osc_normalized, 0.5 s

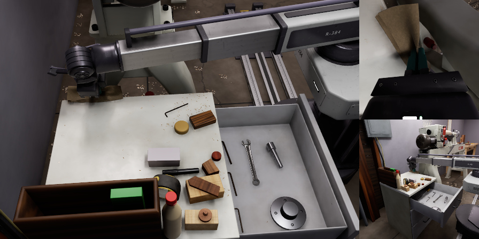R 826 67 645, 1 -39 -92, -4 -92 39, 3. Base. Camera 620 807 1383, -5 -63 -77, -100 7 0

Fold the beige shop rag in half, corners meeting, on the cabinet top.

[0.001, -0.004, 0.000, -0.009, 0.004, -0.014, 1.00, 0.000, 0.000, 0.000]
